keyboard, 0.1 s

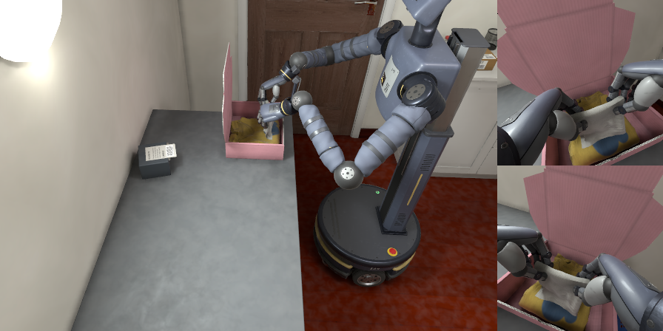R 88 952 1312, -9 90 -44, -100 -7 5, 0, tips 15 40 123, 21 54 126, 3 55 125, -12 49 121, -27 50 110. L 84 952 1231, -5 90 44, 100 7 -5, 0, tips 15 -40 124, 21 -55 126, 4 -53 125, -12 -51 120, -28 -50 109. Base. Camera 1879, 1 70 71, 100 -1 0

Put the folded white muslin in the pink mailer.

R> a4 f4 w1 l1 L> a4 f4 l1
